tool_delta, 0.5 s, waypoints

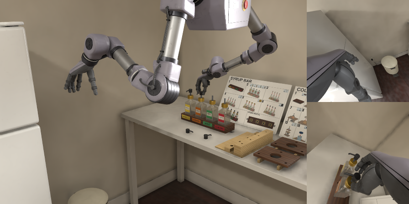R 283 498 1834, -11 99 -1, -41 -4 91, 36, tips 15 22 124, 23 73 125, 5 73 125, -11 40 61, -27 38 55. L -292 307 1212, 0 100 0, 82 0 -57, 96, tips 15 12 123, 26 -105 124, 5 -106 125, -16 -106 122, -40 -102 103. Base. Camera 703, -1 29 96, 100 4 0

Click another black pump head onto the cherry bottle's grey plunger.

R504500479500500498508t501495500i500504500m500503500r500500505l500499504 Lt500500500 B500500500
